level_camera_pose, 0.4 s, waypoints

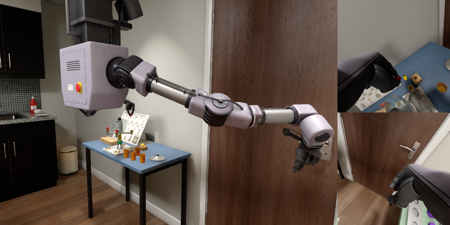R 506 321 804, -17 96 21, 67 -4 74, 19, tips 14 30 125, 22 64 125, 5 63 125, -11 40 66, -27 38 60. L -310 244 1727, 4 100 -3, -73 1 -68, 2, tips 15 -37 124, 21 -54 126, 5 -53 126, -12 -43 55, -28 -40 51. Base. Camera 557, 0 13 99, 100 -1 0
R627580451483596521567496574019t500500500i500500500m500500500r500500500l500500500 L423561682504600497427501432002t500500500i500500500m500500500r500500500l500500500 B500500500

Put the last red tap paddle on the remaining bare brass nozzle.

R626580451483596521567496574019r500500499 L424580682504600497426501432000t502483494i499509497m500509496r500501500l500501500
